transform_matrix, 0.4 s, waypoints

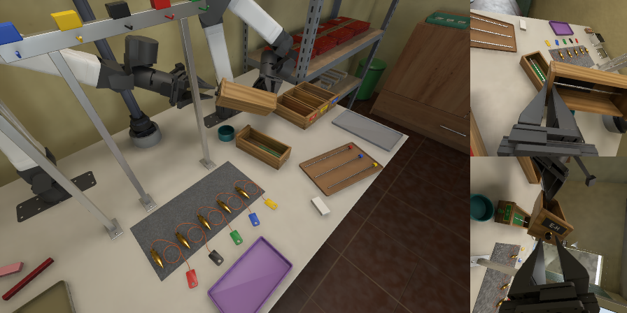R 168 185 976, 69 67 -27, 0 37 93, 24. L 263 344 924, 60 -62 -52, -53 -78 32, 7. Camera 650 -97 1301, -54 41 -74, 62 78 -2
right matrix: -0.727 0.002 0.686 0.168 0.637 0.374 0.674 0.185 -0.255 0.927 -0.274 0.976; gripper: 0.024
left matrix: 0.602 -0.532 0.595 0.263 -0.082 -0.783 -0.617 0.344 0.794 0.323 -0.515 0.924; gripper: 0.007

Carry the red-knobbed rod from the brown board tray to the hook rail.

right matrix: -0.727 -0.001 0.687 0.138 0.638 0.369 0.675 0.142 -0.254 0.929 -0.268 0.995
left matrix: 0.598 -0.551 0.582 0.265 -0.110 -0.776 -0.621 0.346 0.794 0.307 -0.525 0.922; gripper: 0.000
